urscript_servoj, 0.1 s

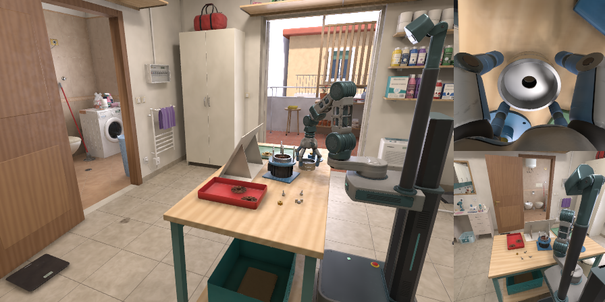R joints -6 52 -2 140 0 42 -19, 394 -158 45, 0 0 -100, 89 -46 0, 117, tips 0 -68 158, 67 0 157, 0 68 158, -68 0 157. Torso joints 580. Base. Camera 291 1434 585, 36 -88 -29, -93 -38 -1
servoj([-0.1062, 0.9138, -0.0398, 2.4472, -0.0015, 0.7343, -0.3338])
rq_move(70)
set_thumb([0.000, -0.068, 0.158])
set_index([0.067, 0.000, 0.157])
set_middle([0.000, 0.068, 0.158])
set_ring([-0.068, 0.000, 0.157])
set_torso([0.580])
set_base([0.000, 0.000, 0.0000])

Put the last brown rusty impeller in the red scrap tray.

servoj([-0.1069, 0.9147, -0.0565, 2.4410, -0.0016, 0.7569, -0.3338])
set_thumb([0.000, -0.068, 0.157])
set_index([0.068, 0.000, 0.157])
set_ring([-0.067, 0.000, 0.157])
set_base([0.000, 0.000, 0.0004])
